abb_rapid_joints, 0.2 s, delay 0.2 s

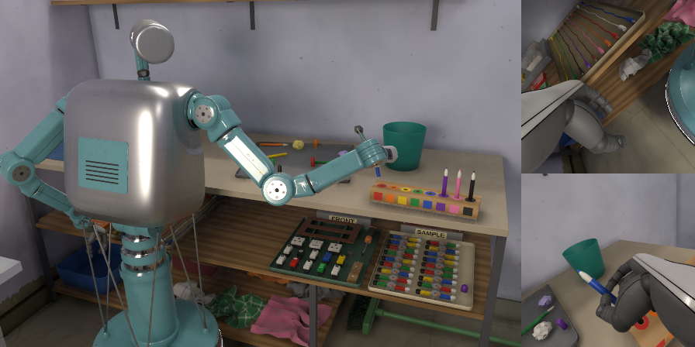R joints 6 41 74 81 77 -81 18, 376 -677 888, 68 54 -51, 61 -79 -3, 0, tips 18 35 106, 19 56 108, 6 45 63. L joints -44 24 -2 104 5 -23 20, 111 323 479, -26 0 -97, -97 0 26, 46, tips 15 -16 124, 21 -77 125, 4 -77 125. Torso joints 185. Base. Camera -1123 -945 1456, 84 38 -38, 40 -92 -4
T_ROB_R: MoveAbsJ [5.6,40.9,74.1,80.9,76.9,-80.9,17.6], vmax, fine, tool0;
T_ROB_R: g_MoveTo 0.2;
T_ROB_R: Set_thumb [17.9,35.3,105.6];
T_ROB_R: Set_index [19.2,55.6,107.9];
T_ROB_R: Set_middle [6.4,45.3,62.6];
T_ROB_L: MoveAbsJ [-44.4,24.5,-2.1,104.0,5.1,-22.5,19.7], vmax, fine, tool0;
T_ROB_L: g_MoveTo 46.4;
T_ROB_L: Set_thumb [15.1,-16.0,124.3];
T_ROB_L: Set_index [21.1,-77.4,125.4];
T_ROB_L: Set_middle [4.3,-77.4,125.0];
Set_torso [184.9];
Set_base [0.0,0.0,0.0];

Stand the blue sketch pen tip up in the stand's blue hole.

T_ROB_R: MoveAbsJ [8.0,37.5,78.7,80.7,71.9,-71.6,24.4], vmax, fine, tool0;
T_ROB_R: g_MoveTo 0.5;
T_ROB_R: Set_thumb [19.2,47.9,99.0];
T_ROB_R: Set_index [21.6,41.7,97.9];
T_ROB_R: Set_middle [6.4,45.4,62.6];
T_ROB_L: Set_thumb [15.3,-16.2,124.4];
T_ROB_L: Set_index [21.0,-77.6,125.4];
T_ROB_L: Set_middle [4.3,-77.3,125.1];
Set_base [0.0,-0.2,0.0];
